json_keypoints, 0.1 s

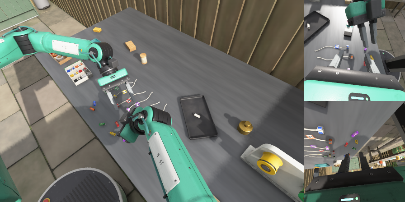R 455 -123 901, -22 69 -69, -95 -30 1, 28. L 530 -70 926, -23 -69 -68, -95 31 0, 62. Camera 349 -451 1457, 38 46 -80, 68 -73 -9
{"right": {"points": [481.9, -205.6, 983.0, 478.6, -115.3, 900.4, 432.3, -129.7, 900.7]}, "left": {"points": [557.7, 12.5, 1008.6, 490.8, -57.5, 926.7, 568.6, -83.3, 926.3]}}

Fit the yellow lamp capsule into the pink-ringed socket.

{"right": {"points": [464.3, -188.3, 964.1, 460.1, -98.0, 881.5, 414.0, -112.8, 881.9]}, "left": {"points": [557.7, 12.4, 1008.3, 490.9, -57.7, 926.4, 568.7, -83.5, 926.0]}}
